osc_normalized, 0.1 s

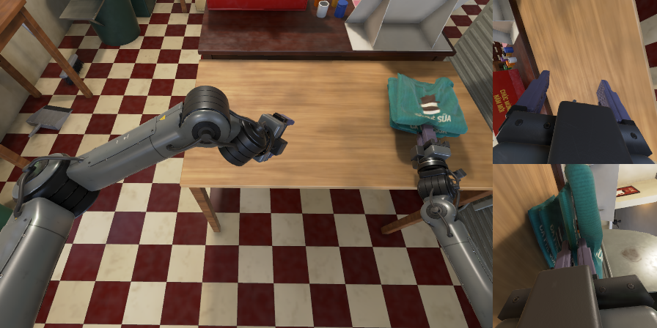R 710 -517 870, 99 -15 -5, 5 -1 100, 13. L 574 -49 977, 58 -39 -71, -59 39 -70, 79. Base. Head 5 62. Camera 224 5 1471, 47 4 -88, 8 -100 0

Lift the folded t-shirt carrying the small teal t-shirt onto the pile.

[0.022, -0.029, -0.005, 0.000, 0.000, 0.000, 0.86, 0.000, 0.000, 0.000, 0.000, 0.000, 0.000, -0.69, 0.000, 0.000, 0.000, 0.000, 0.000]
